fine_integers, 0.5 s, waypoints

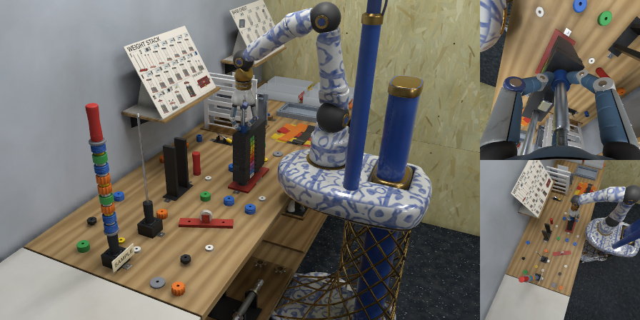R 386 38 264, 0 0 -100, 100 0 0, 21, tips 0 -18 145, 16 10 146, -17 9 146. Base. Camera -309 1477 955, 39 -79 -46, -90 -44 0
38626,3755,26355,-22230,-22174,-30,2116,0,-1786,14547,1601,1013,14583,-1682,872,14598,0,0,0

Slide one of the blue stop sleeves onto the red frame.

38597,3852,26307,-22231,-22175,-37,2602,0,-2075,14559,1822,1145,14580,-1837,943,14646,3,-6,0
